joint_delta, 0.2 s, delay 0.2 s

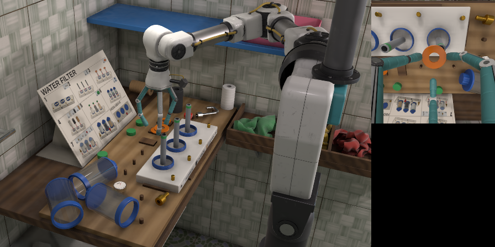R joints 82 68 -91 124 82 -85 -4, 478 -316 962, 0 -1 -100, 50 87 -1, 57, tips 0 -30 199, 28 19 201, -35 20 199. Torso joints 427. Base. Camera -25 849 1702, 29 -82 -50, -93 -36 5

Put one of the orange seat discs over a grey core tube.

R493500500524497501524485t500504499i496495499m500500500
